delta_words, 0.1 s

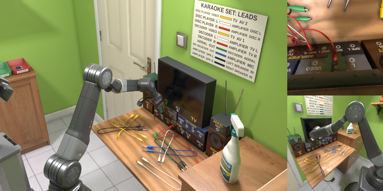R 90 920 1433, 35 90 25, -57 -1 82, 11. Base. Camera 1822, 0 49 87, 100 1 0

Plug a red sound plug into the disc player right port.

R right 4 up 1 away 2 tipaway 0 close 10 B500500500
